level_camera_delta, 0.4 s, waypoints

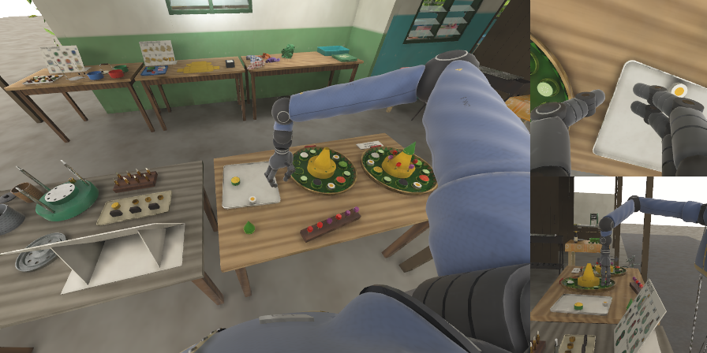R 72 655 605, 1 100 0, -91 1 -41, 41, tips 0 -32 176, 15 31 178, -15 31 178. Base. Camera 1550, 0 72 69, 100 0 0

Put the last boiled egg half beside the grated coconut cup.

R373527456500544501499t500500500i500499500m500500500 B500500500
